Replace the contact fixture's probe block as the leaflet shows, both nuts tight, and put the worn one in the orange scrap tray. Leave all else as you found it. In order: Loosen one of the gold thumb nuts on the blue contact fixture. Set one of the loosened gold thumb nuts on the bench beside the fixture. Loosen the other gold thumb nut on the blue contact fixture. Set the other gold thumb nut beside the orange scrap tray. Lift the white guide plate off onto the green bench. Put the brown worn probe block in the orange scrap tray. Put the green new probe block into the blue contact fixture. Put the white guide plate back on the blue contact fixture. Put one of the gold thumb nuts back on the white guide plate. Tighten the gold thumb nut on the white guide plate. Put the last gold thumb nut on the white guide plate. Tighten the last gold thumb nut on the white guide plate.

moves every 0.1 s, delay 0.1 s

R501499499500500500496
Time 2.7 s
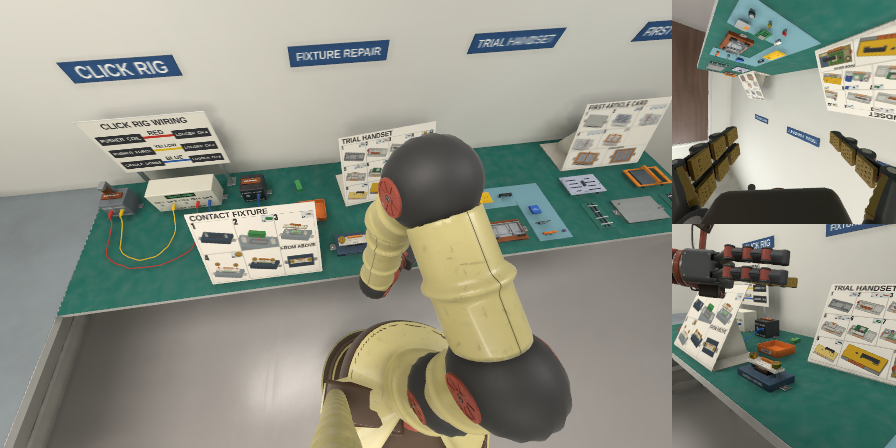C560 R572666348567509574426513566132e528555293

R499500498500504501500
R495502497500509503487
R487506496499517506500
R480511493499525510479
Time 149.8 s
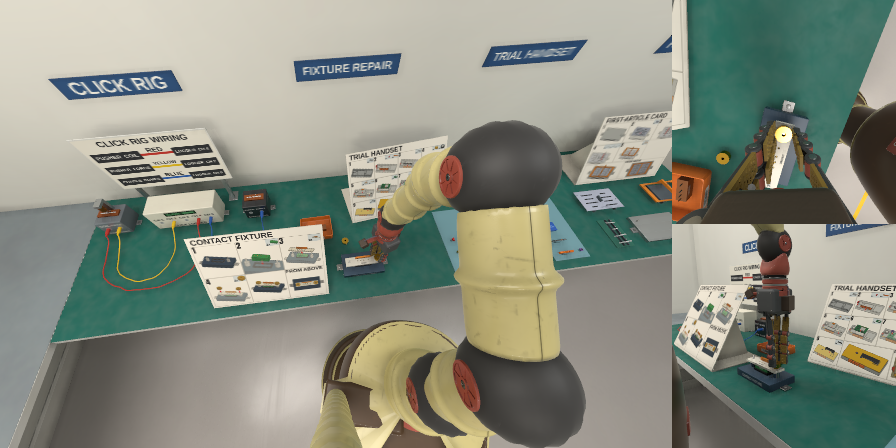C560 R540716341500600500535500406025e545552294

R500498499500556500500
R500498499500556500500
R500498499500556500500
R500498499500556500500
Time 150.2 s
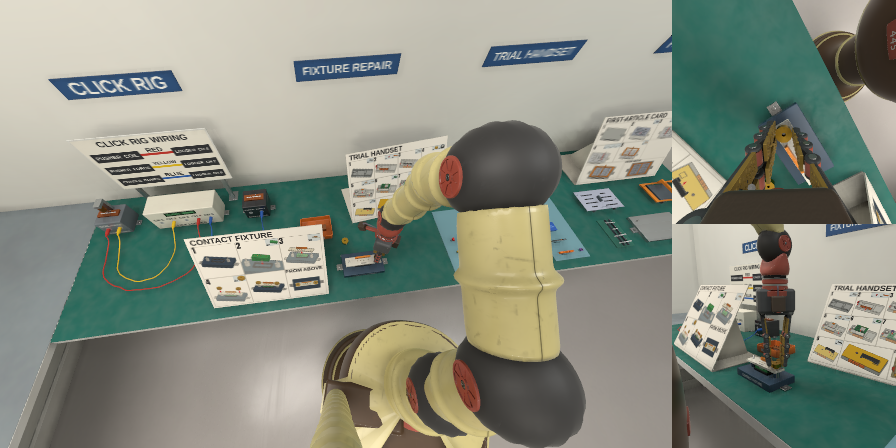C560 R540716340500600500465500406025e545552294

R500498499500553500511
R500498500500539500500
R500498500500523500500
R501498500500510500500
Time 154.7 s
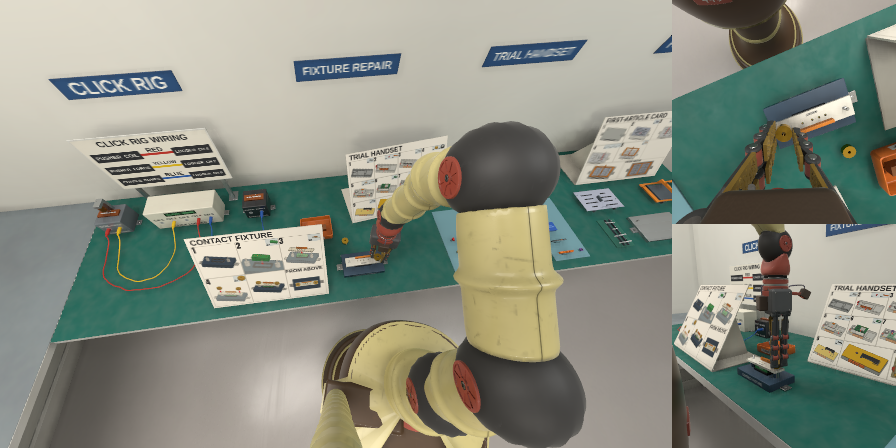C560 R540716341500600500402500520025e545553294

R501498499500553500500
R501498499500553500500
R501498499500552500500
R501498499500553499500
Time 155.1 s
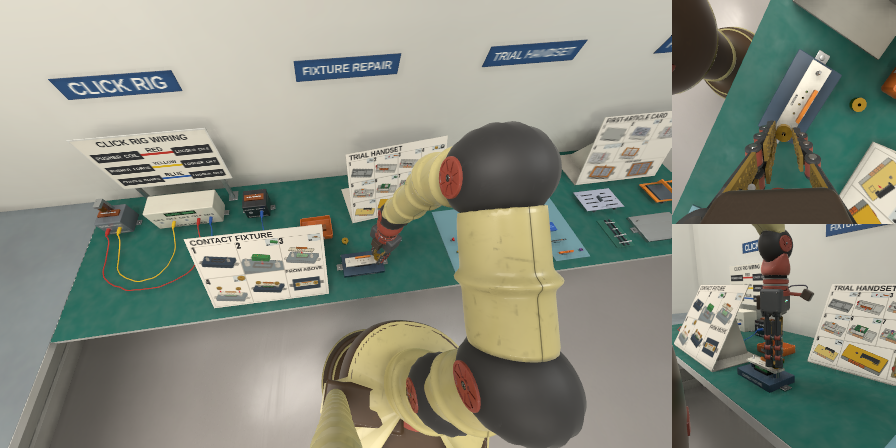C560 R540716341500600500442500582025e545553294

R501498499500553499500
R501498499500553500500
R501498499500553500504
R501498499500553500500
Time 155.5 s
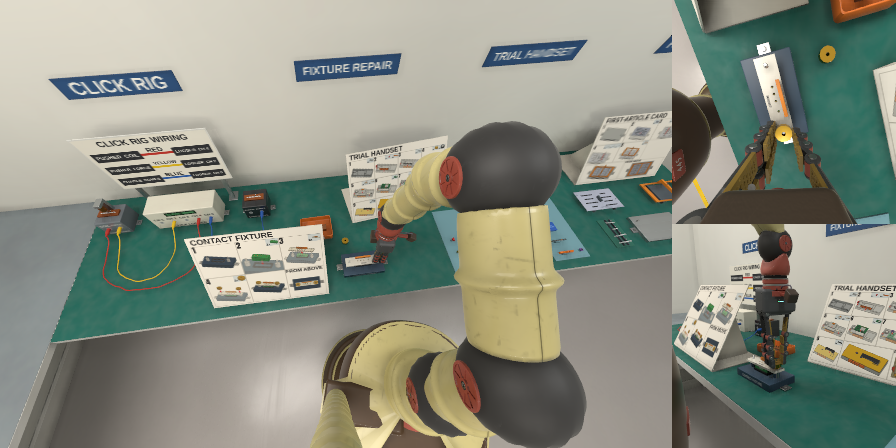C560 R540716341500600500506500600025e545553294

R501498499500553500500
R501498499500553500500
R501498499500553500500
R501498499500553500500
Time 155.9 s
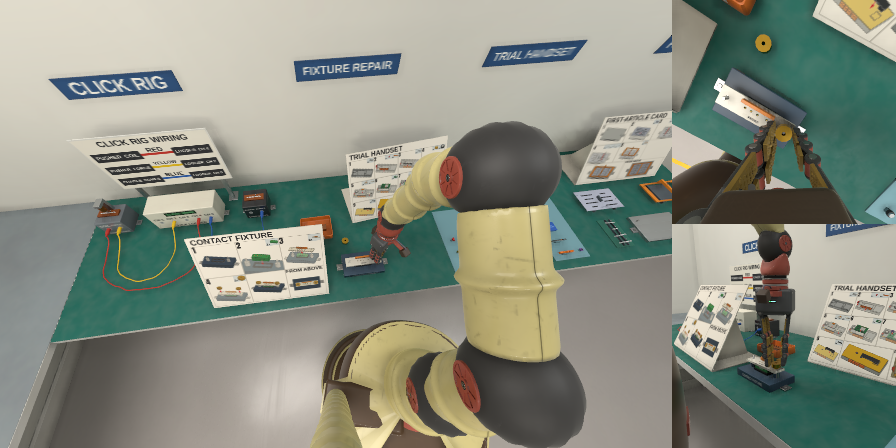C560 R540716341500600500580500560025e545553294

R501498499500553500500
R501498499500552500500
R501498499500552500500
R501498499500553499500
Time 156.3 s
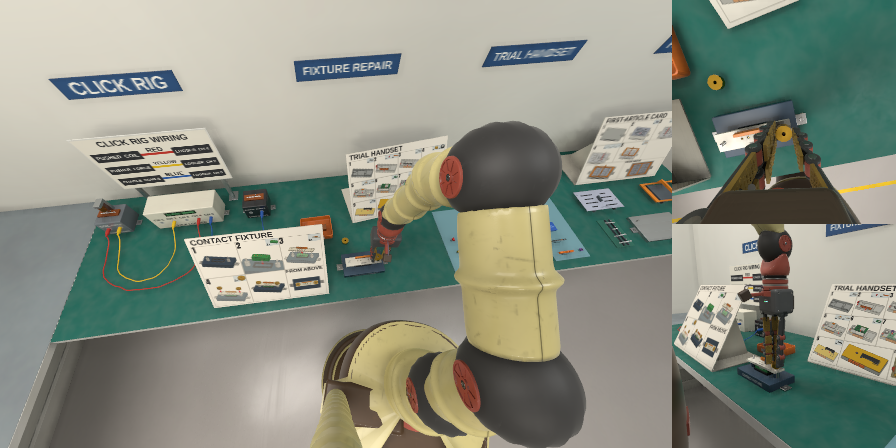C560 R540716341500600500599500488025e546553294

R501498499500553499500
R501498499500553500500
R501498499500553500500
R501498499500553500500
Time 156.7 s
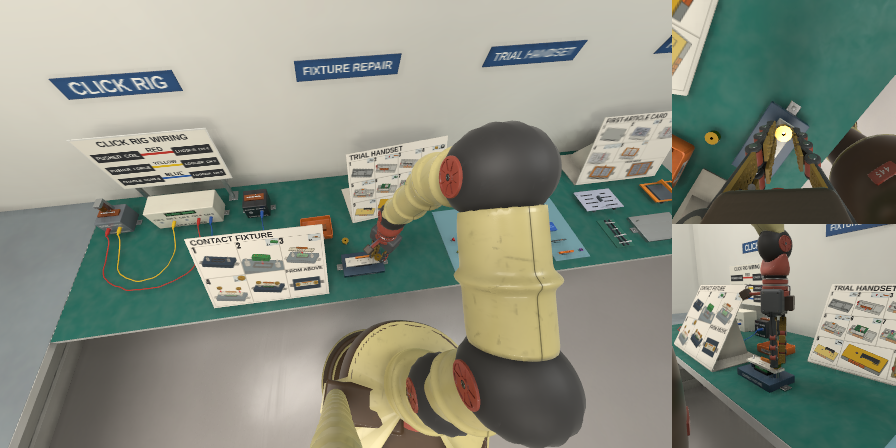C560 R540716341500600500563500422025e546553294

R501498499500553499500
R501498499500550499500
R501498499500537499500
R501498498500522500500
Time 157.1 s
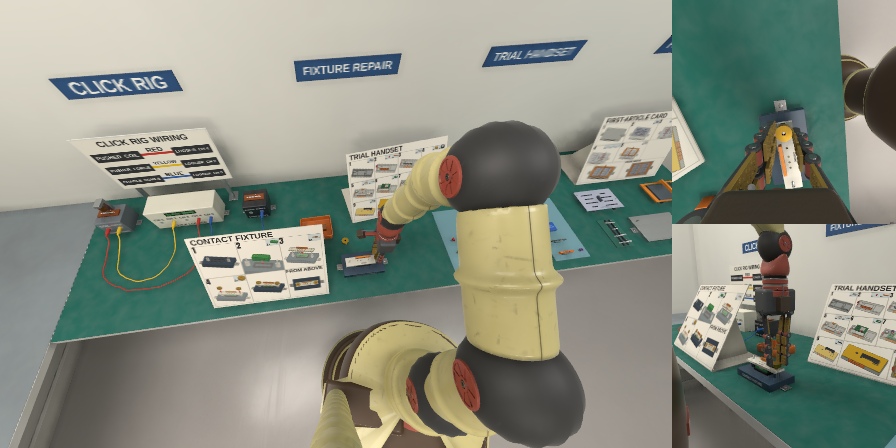C560 R540716341500600500495500400025e545552294

R501498498500510500500
hold
hold
R501498498500507500500
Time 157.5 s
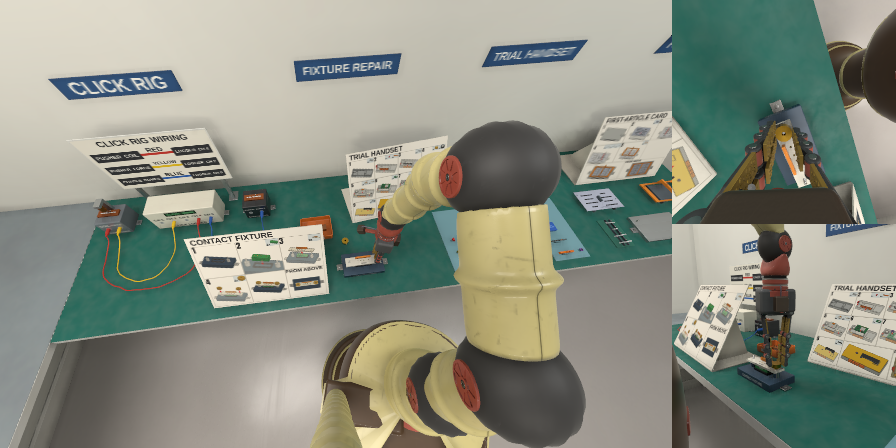C560 R540716341500600500482500402025e545552294

R501498498500515500500
R501498498500519500500
R501498498500520499500
R501498498500520499500
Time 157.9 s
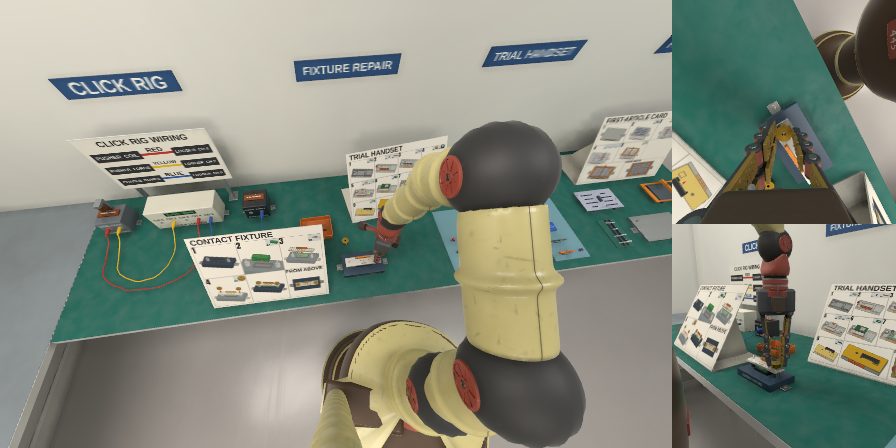C560 R540716341500600500461500408025e545552294

R501498498500520500500
R501498498500520500500
R501498498500519500500
R501498498500512500500
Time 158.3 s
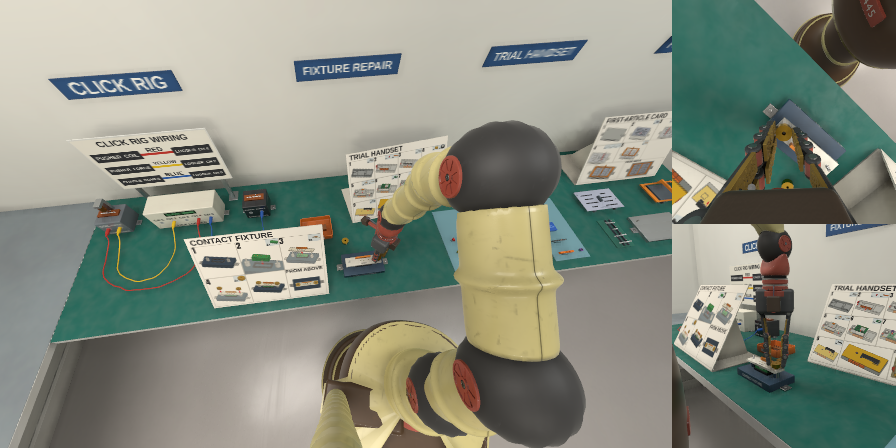C560 R540716341500600500440500420025e545552294

hold
hold
R501498497499501500516
hold
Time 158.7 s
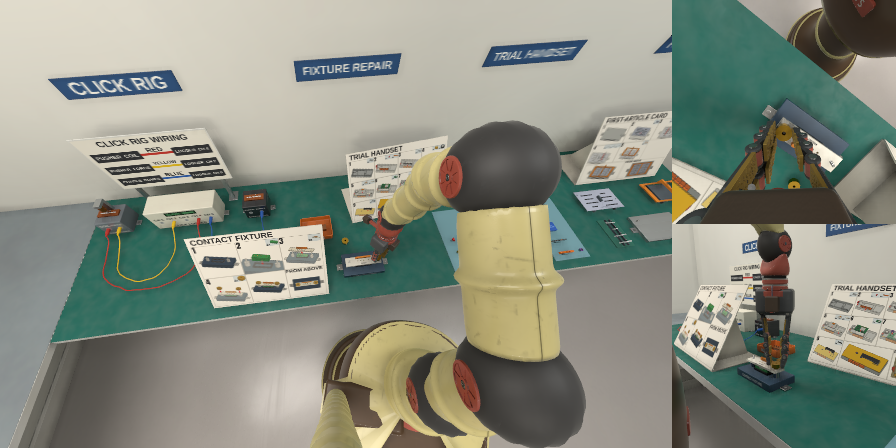C560 R540716341500600501432500427025e545552294

hold
hold
hold
R501499500
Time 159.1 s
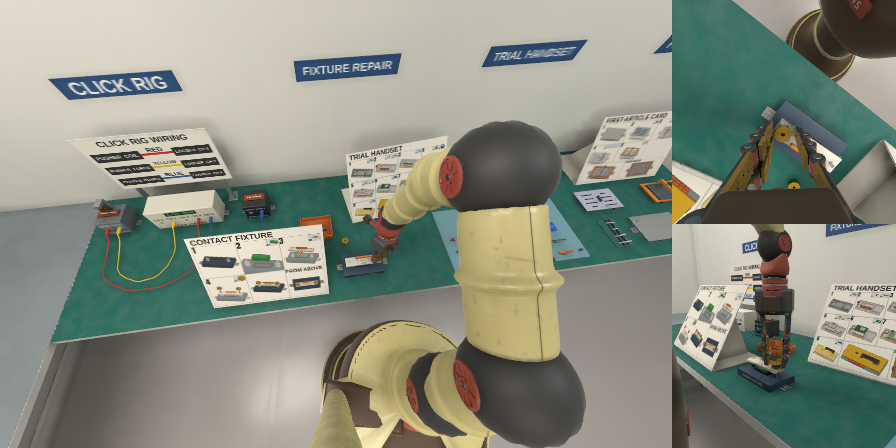C560 R540716340500600500431500427038e545552294

R501498500500499500500
R501491500500497500500
R500484499500493500500
R499484500501483500500
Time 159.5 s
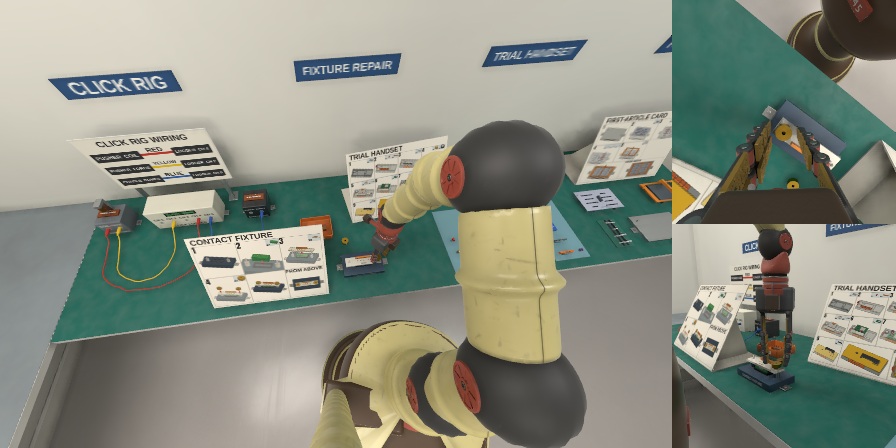C560 R540714341500600500433500425041e545552293

R498487501500472500500
R496488503500467500500
R494487505500466500500
R492486506500465500500
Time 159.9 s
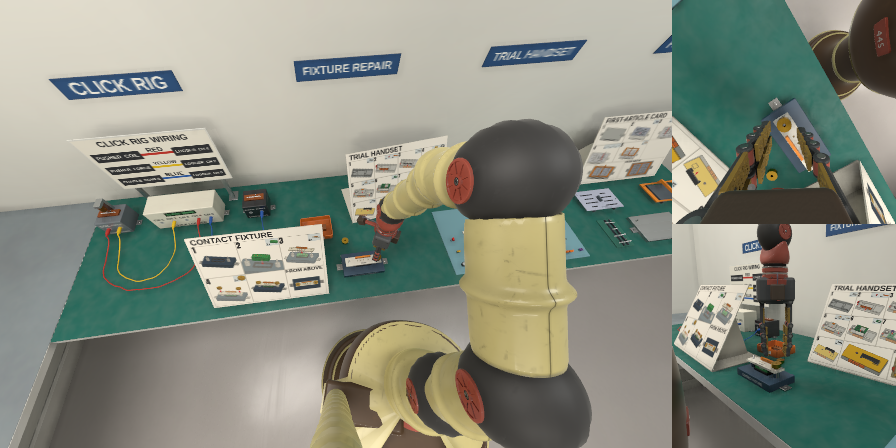C560 R538709342500600500468500405041e545549289

R490485508500465501503
R488486509500465501500
R486488511500465500500
R483491512500465500500
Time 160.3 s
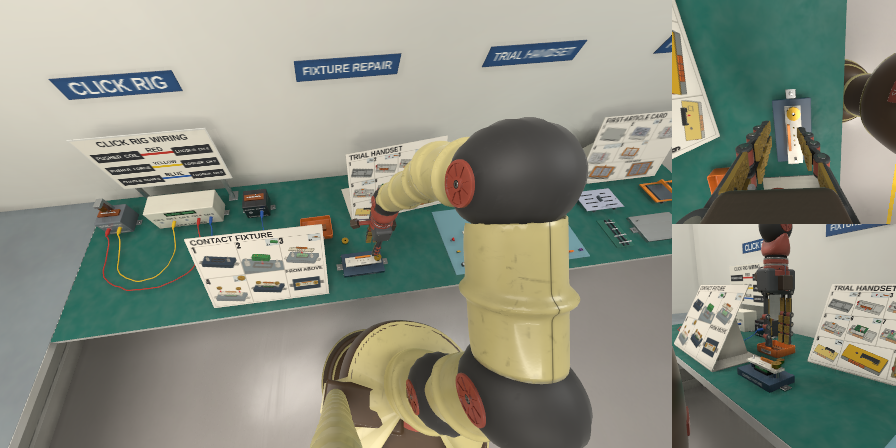C560 R533703346500600500518500402044e543547287

R481495513500466501500
R481499513499466501500
R480501515500465500500
R479504515500465500500
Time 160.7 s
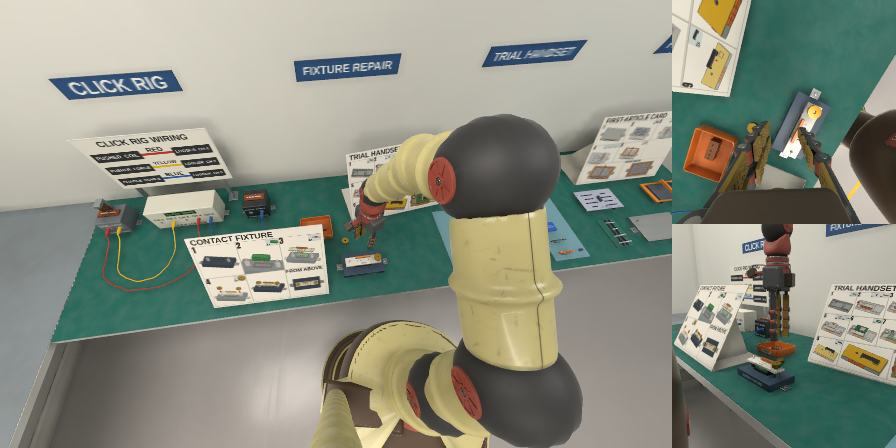C560 R525702352500600500564500423044e540548290

R478507515500465501503
R479511515500466501500
R480514514501466501504
R482520513501465501500
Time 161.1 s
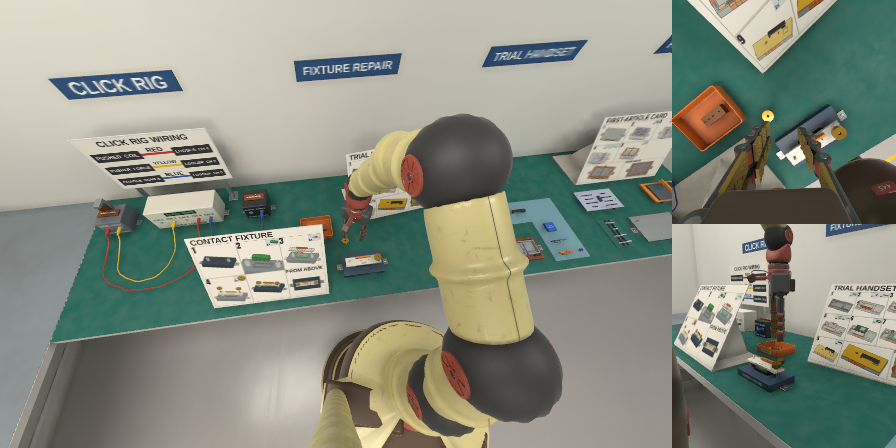C560 R516707358501600499593499464044e535552296

R485524510501466501505
R490526507500470501500
R494523504500475501500
R498518501501482501500
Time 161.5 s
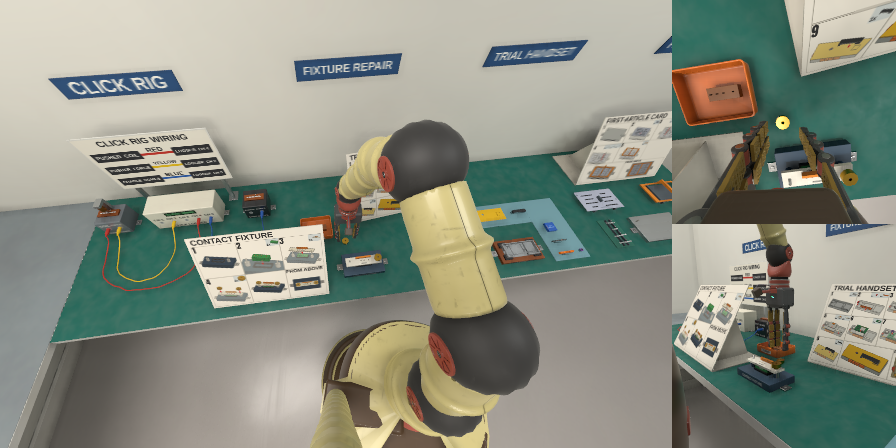C560 R510716362501600499600499505049e530560304

R500511499501488501500
R501506498501494500500
R501503499501498500500
hold
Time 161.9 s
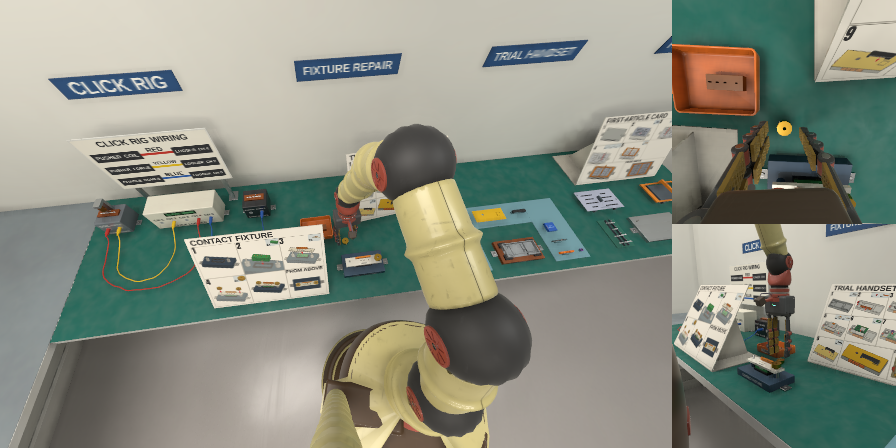C560 R510722362500600500597500525049e528564307

hold
hold
R501504499500500500495
R502510499500500500492
R502512500
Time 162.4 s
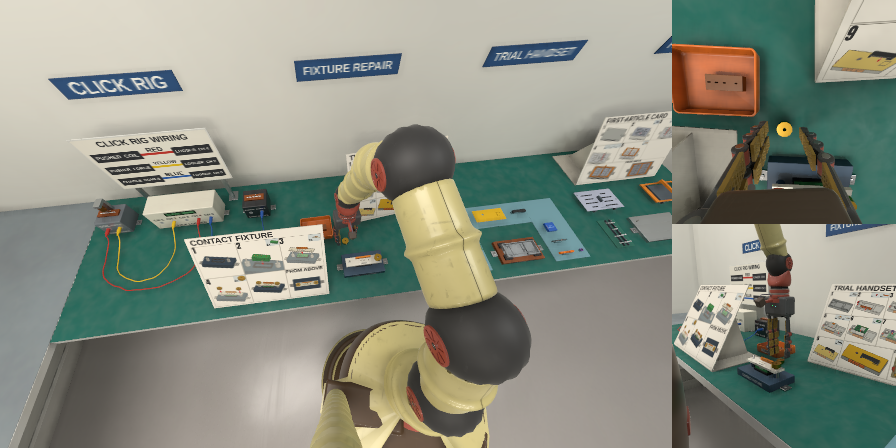C560 R510723363500600500597500525049e528565308

R501507501500500501491
R501503499
R501501498
hold
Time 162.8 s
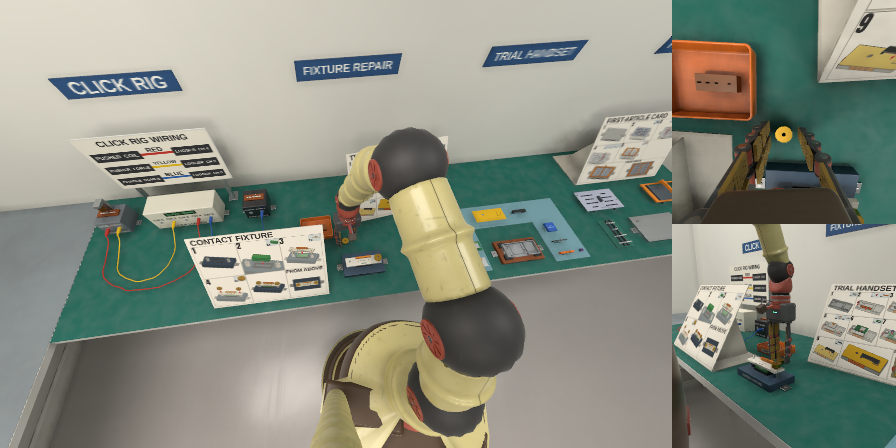C560 R510728363500600499597500525041e528568310

hold
R501498499500500500478
hold
hold
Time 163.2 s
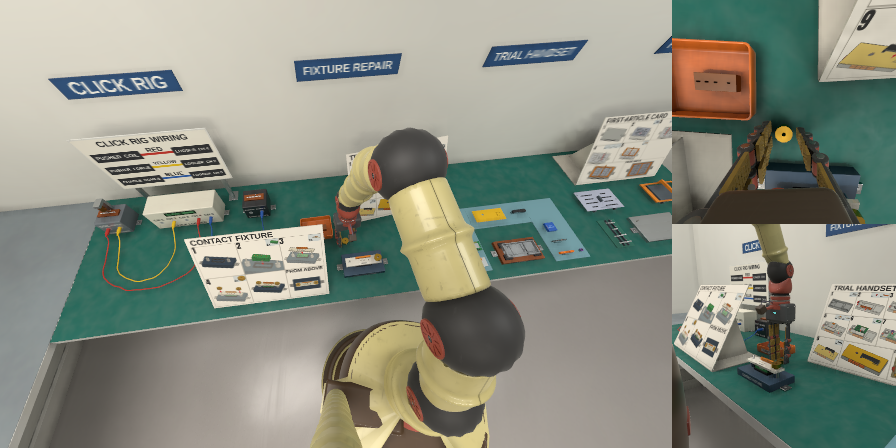C560 R510728363500600500597500525039e528568311

hold
hold
hold
hold
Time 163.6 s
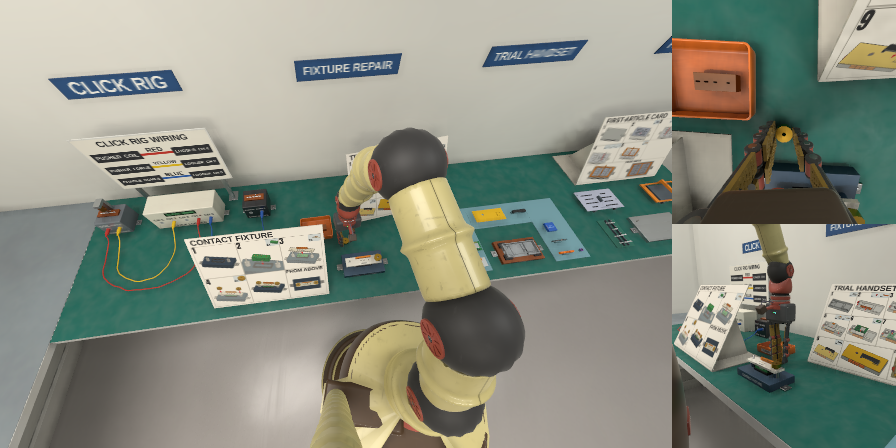C560 R510728363500600500597500525026e528568311

hold
R501486499501493500500
R501473499501486500500
R502459498500477500500
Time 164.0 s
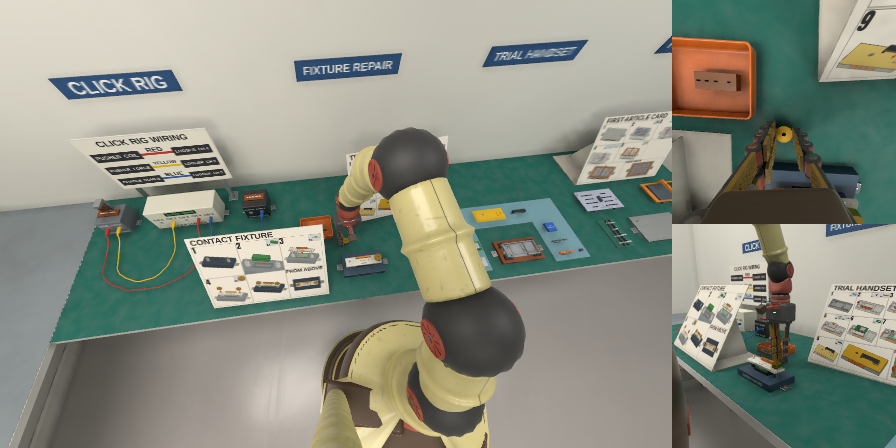C560 R510727362500600500596500529026e528567309

R504454494499471500500
R509455486500469500500
R513462475500468500500
R510475465499468500500
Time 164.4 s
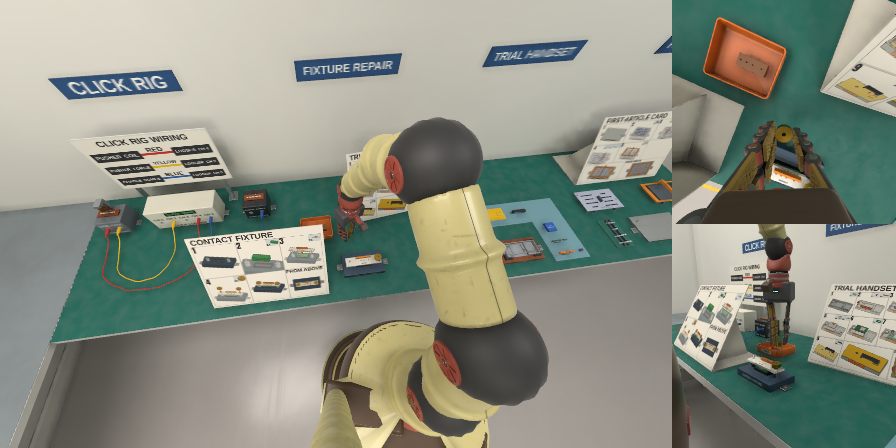C560 R512709360500600501578500562026e532555299

R503487460499468500500
R496501461499468499500
R492509466500469499500
R491515473499473500500
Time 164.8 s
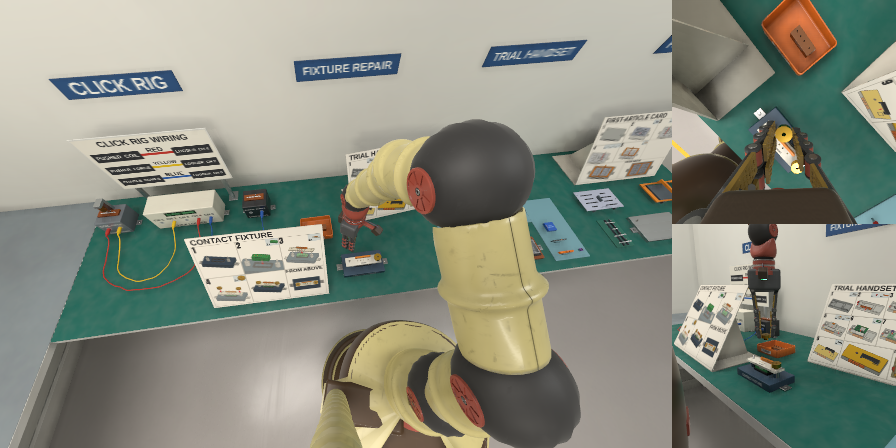C560 R513703346500600501542499591026e533548288

R493515481499479501500
R497513488499485501500
R499509494500490501500
R499505497
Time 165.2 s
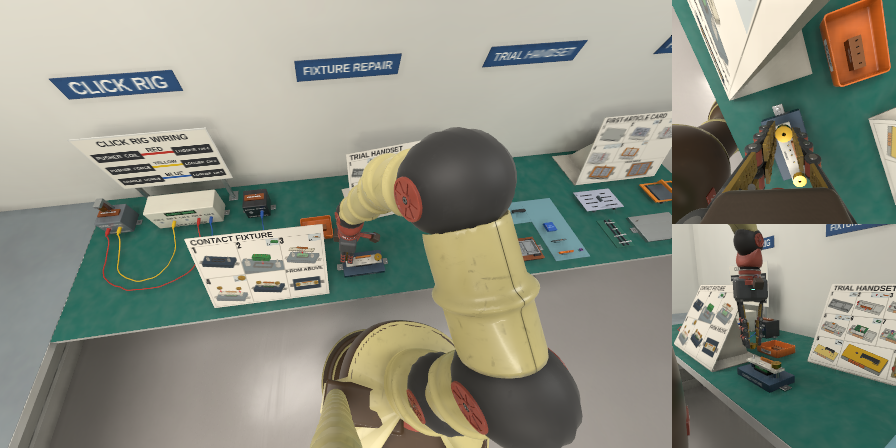C560 R510709338500600500512500599026e531550288

R500502498501498500500
hold
R501499499500500500500
hold
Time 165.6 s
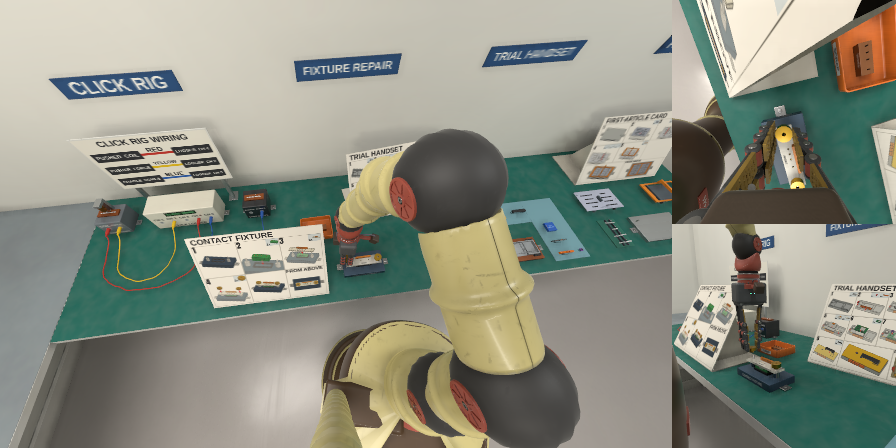C560 R510712337500600500505500600026e530551289

hold
hold
hold
hold
hold
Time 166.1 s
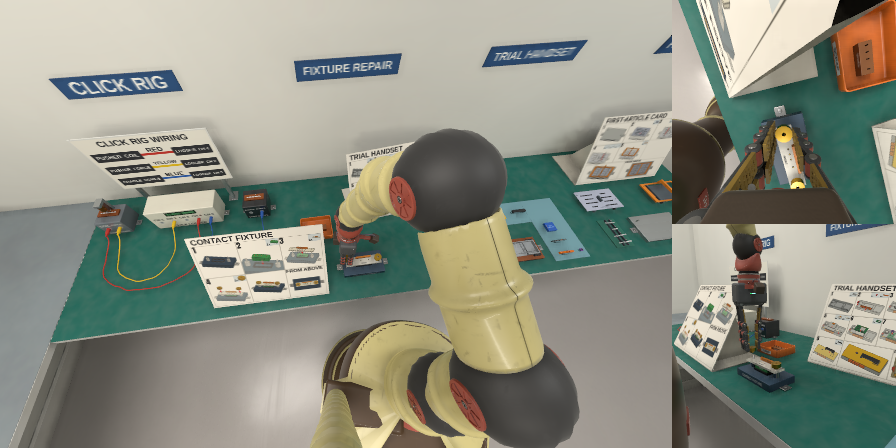C560 R510712337500600500506500600026e530551289

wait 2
R503498498
R505499498
R507499498
R507499499
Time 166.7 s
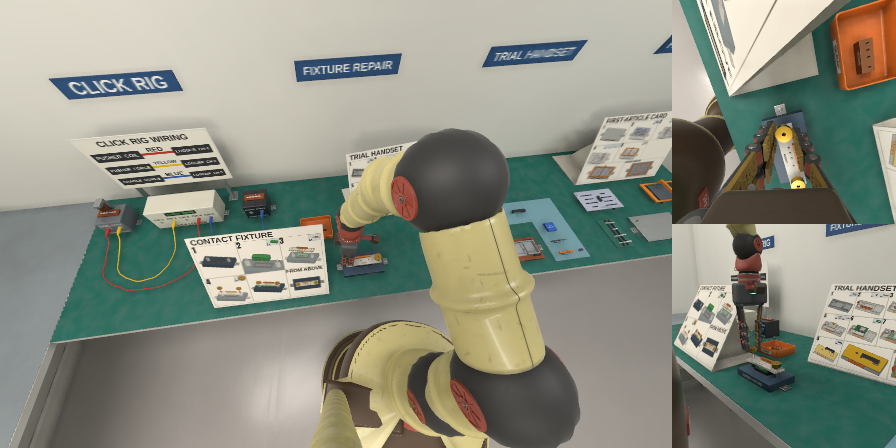C560 R511712337500600500506500600026e531551289

R506498499
R505499499
R504500499
R502502499
